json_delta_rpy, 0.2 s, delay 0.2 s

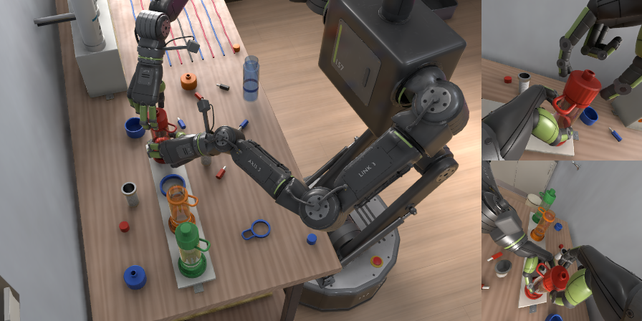R 539 -185 181, -1 0 -100, 62 78 -1, 54, tips 15 13 124, 24 81 125, 6 81 125, -10 40 66, -21 39 59. L 538 -185 78, 15 -81 -56, -98 -18 0, 41, tips 15 -18 124, 23 -74 125, 6 -74 126, -10 -43 56, -22 -42 51. Base. Camera 700 644 1120, -25 -53 -81, -90 43 0

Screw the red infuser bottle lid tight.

{"right": {"rotation": {"roll": 0.1, "pitch": 0.3, "yaw": 21.3}}, "left": {"grip": 0.27}}
